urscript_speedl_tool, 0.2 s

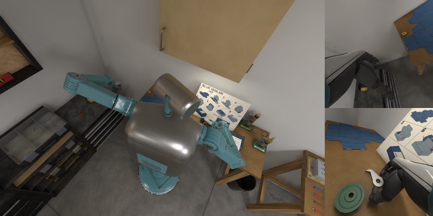R 398 1148 602, -39 92 -7, -17 0 99, 26, tips 17 18 107, 16 75 108, 7 43 74. L -340 958 810, -3 98 -17, -13 -17 -98, 96, tips 15 12 123, 21 -106 124, 4 -106 125. Base. Camera 1149, 3 82 57, 100 -4 0

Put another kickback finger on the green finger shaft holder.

speedl(in_tool([-0.010, -0.003, 0.025, 0.00, 0.00, 0.00]), a=5) # right
rq_move(185) # right
set_thumb([0.000, 0.000, 0.000]) # right
set_index([0.000, 0.000, 0.000]) # right
set_middle([0.000, 0.000, 0.000]) # right
speedl(in_tool([0.000, 0.000, 0.000, 0.00, 0.00, 0.00]), a=5) # left
rq_move(0) # left
set_thumb([0.000, 0.000, 0.000]) # left
set_index([0.000, 0.000, 0.000]) # left
set_middle([0.000, 0.000, 0.000]) # left
set_base([0.000, 0.000, 0.00])
